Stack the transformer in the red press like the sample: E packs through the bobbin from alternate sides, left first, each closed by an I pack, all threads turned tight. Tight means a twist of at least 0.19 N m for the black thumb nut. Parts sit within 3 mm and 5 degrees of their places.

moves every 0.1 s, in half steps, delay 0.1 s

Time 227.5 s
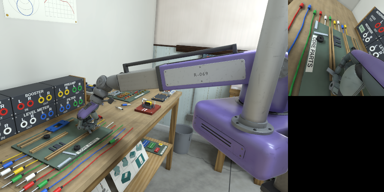C518 R442610442510600503417509445000t518538604i519555603m507533572r492529566l483531559e480551448

R500502500t500499500i500501500r500500499l501500500
Rr499500500l500500499
R502498499t500498500i500501501r499500500l500500501
Rt500496501i499505501m500500505r500500503l500500506
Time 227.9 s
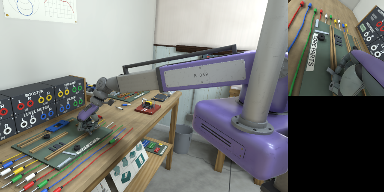C518 R442612442510600503417509445000t518537604i519556603m507533572r492529566l483531558e480552449

Rt500493501i499508501m500501508l500501505
Rt500496501m500502507r500502506l500501505
Rt500499499m500502506r499502506l500501505
Rm500503505r499502506l500501504
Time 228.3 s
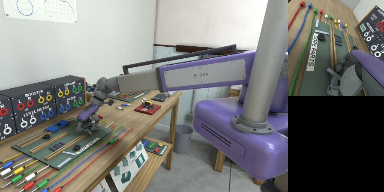C518 R442612442510600503417509445002t518531605i519563604m507534579r492529571l482531563e480552448

Rm500501503
Rm500501503r500501503l500501502
Rl500500504
Rm500501502
hold
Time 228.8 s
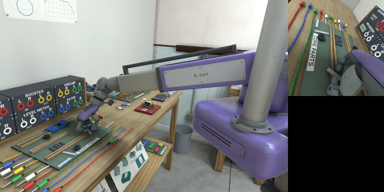C518 R442612442510600503417509445003t518532604i518564604m507536585r491531578l482532569e480552448

hold
R502484499
R502470499
R502464499
R503470501
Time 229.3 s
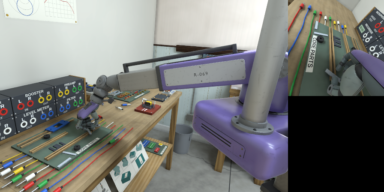C518 R442608442509600503417509445003t518532604i518564604m507537586r492532578l482532570e480550448

R503480501
hold
hold
hold
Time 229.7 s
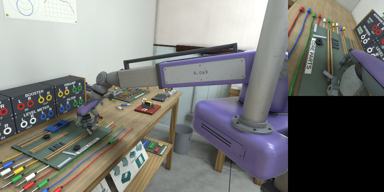C518 R442605442510600503417509445003t518532604i518564604m507537586r492532578l482532570e480547448

Rt500499501i499501502
Rt501493508i498509510
Rt501480515i497524515
Rt501468516i498531512
Rt499470509i500526504
Rt498479503
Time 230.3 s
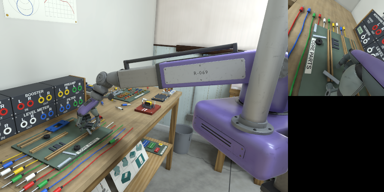C518 R442605442510600503417509445035t519512619i515588620m507537586r492532578l482532570e480547448

Rt498489500i500507498
Rt498495500
Rt498498499
R502496499500510500500t499504500i500496501
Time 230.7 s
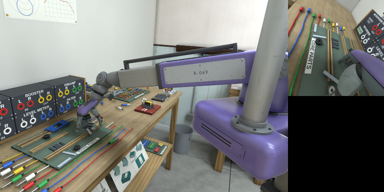C518 R442605442510600503417509445064t517491622i516603619m507537586r492532578l482532570e480547448

R500494500498524501500t499508500i500492502
R502492499499540503500t500510500i500491502
R503494501497552503500t500511500i500494502
R503496501497560503500t500511500i500496501
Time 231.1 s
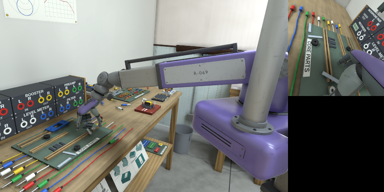C518 R442604442509600500410509458053t515498622i516596621m507537586r492532578l482532570e483546446

R503498501497564503500t500504500i500495501
R502498499498564505500t499502500i499493501
R503498501498564505500t499501500
R503498501499564504500
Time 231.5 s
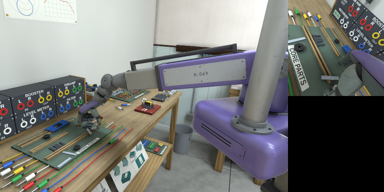C518 R442604442506600495400506498041t515506622i515589622m507537586r492532578l482532570e489546439

R502498499499564504500t500502500
R504498499499564504500
R504498499499564504500t500499500i500498500
R502498499502564506500t500501500i500499500
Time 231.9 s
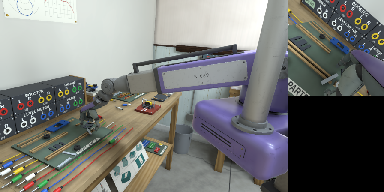C518 R442604442501600492409504540038t515509622i515586622m507537586r492532578l482532570e491547430

R502498499502564506500
R502498499501558504500
R503498501501546502500
R503498501501530502500
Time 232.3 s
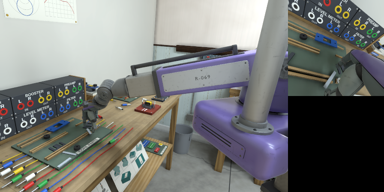C518 R442604442494600494433501574036t515509622i515585622m507537586r492532578l482532570e489547420

hold
hold
hold
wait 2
R500500500
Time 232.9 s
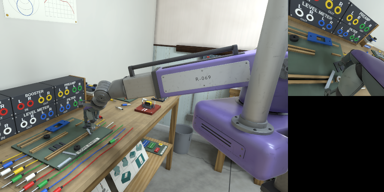C518 R442604442493600495444500583036t515509622i515585622m507537586r492532578l482532570e488547418

hold
R502500499
hold
hold
hold
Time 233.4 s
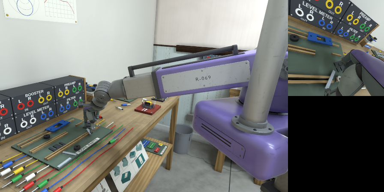C518 R442604442493600495444500583036t515509622i515585622m507537586r492532578l482532570e488548418

R501510502500502500500
R501522502
R503528501500504500500
R503522501
R503512501
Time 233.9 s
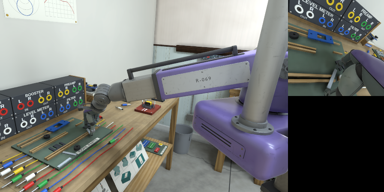C518 R441608442493600495445500583036t515509622i515585622m507537586r492532578l482532570e487551418

hold
hold
Rt500502500i500492500
Rt500503500i500491500
Ri500491500
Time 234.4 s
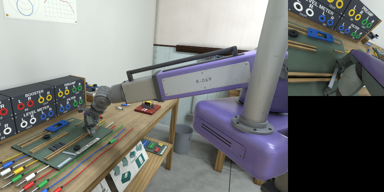C518 R442609442493600495445500584035t515509622i515583623m507537586r492532578l482532570e487552418

R501502502t500501500i500498500
Rt501506500i501494500m500499499r500499498l501500499
Rt501509499i501490500m500498496r500499496l502499496
R503494501m500498496
R503478501t501511499i501489500m500498496r500499496l502499496
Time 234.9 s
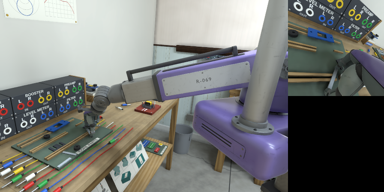C518 R441609442493600495445500584031t515510622i515578623m507536585r492531577l482532569e487552418

R503464501t500510499i501488499m500498496r500499496l501499496
R503460501m500499496r500499496l501499496
R501470502m500499496r500499496l501499496
R500484500m500499496r500499496l501500497
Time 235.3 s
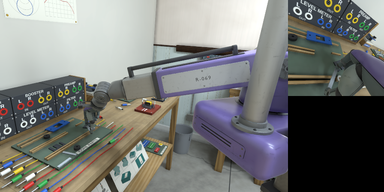C518 R442604443493600495445500584029t515511623i515578623m507533579r492530573l484530563e487548418

R502494499m500499496r500499496l501500498
Rm500499496r500499496l500500498
Rm500499496r500499496l500501498
R503494501
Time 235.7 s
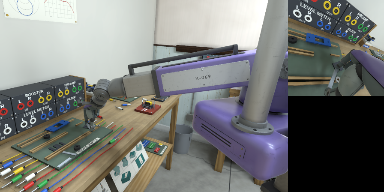C518 R442602443493600495445500584029t515511623i515578623m507532574r492529569l484530559e487546418

R503474503m500500497r500500497l500501499
R508452510
R524436532500496500500
R543436554500490500500m500501499r500501497
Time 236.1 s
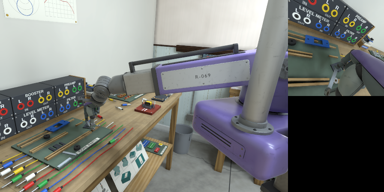C518 R442598443493600495445500584029t515511623i515578623m507532571r492528566l483531557e488542418

R560456576500486500500
R568478588500486500500
R573494595500486500500
R574496597500484500500
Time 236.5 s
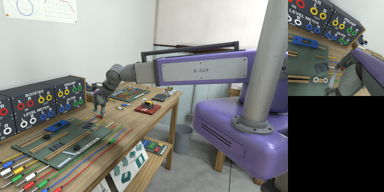C518 R452589456493600495439500579029t515511623i515578623m507533570r492529564l483531557e499535430

R573498595500484500500
R572498593502484499500
R575500594502484499500
R572498593500484500500
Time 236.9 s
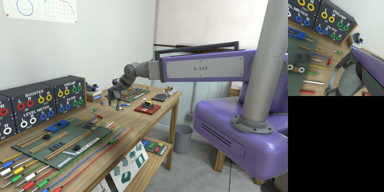C518 R467589475494600494431500572029t515511623i515578623m507533570r492529564l483531557e513535447

R573498595500484500500
R573498595502484499500
R573500595502484499500
R573498595502484499500
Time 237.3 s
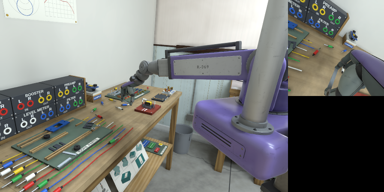C518 R482589493494600493423500564029t515511623i515578623m507533570r492529564l483531557e526535464

R572498593500484500500
R575498594500484500500
R572498593502486499500
R572500593502486499500
